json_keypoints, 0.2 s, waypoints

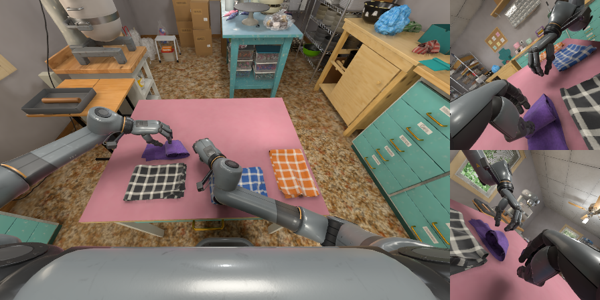R 476 104 180, 44 27 -85, 72 46 52, 6, tips 17 35 123, 25 59 125, 6 58 125, -14 59 121. L 530 262 187, 8 -26 -96, -32 91 -27, 25, tips 17 -25 123, 25 -67 125, 6 -67 125, -14 -67 121. Base. Head 0 54. Camera 123 0 695, 58 0 -81, 0 -100 0
{"right": {"points": [422.7, 71.7, 283.1, 466.1, 98.3, 173.6, 485.2, 110.5, 187.3], "thumb": [17.2, 35.4, 123.2], "index": [24.5, 58.5, 124.8], "middle": [5.6, 58.3, 124.5], "ring": [-13.6, 58.8, 121.3]}, "left": {"points": [520.9, 293.3, 302.9, 522.9, 282.5, 181.3, 537.4, 241.4, 193.7], "thumb": [16.6, -25.3, 123.5], "index": [25.3, -67.1, 124.6], "middle": [5.6, -67.1, 124.6], "ring": [-14.4, -66.9, 121.0]}, "base": [0.0, 0.0, 0.000], "head": [-0.001, 0.949]}

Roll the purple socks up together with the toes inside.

{"right": {"points": [423.1, 71.6, 282.6, 466.2, 98.2, 173.0, 485.7, 110.8, 187.0], "thumb": [17.3, 35.3, 123.2], "index": [24.2, 57.8, 125.1], "middle": [5.6, 58.5, 124.6], "ring": [-14.0, 59.0, 121.3]}, "left": {"points": [532.0, 255.3, 316.2, 521.1, 277.0, 195.0, 543.1, 222.3, 197.6], "thumb": [16.6, -17.5, 123.6], "index": [26.6, -76.5, 124.7], "middle": [5.6, -76.7, 124.6], "ring": [-15.6, -76.8, 121.0]}, "base": [-0.2, 0.0, 0.001], "head": [-0.001, 0.946]}
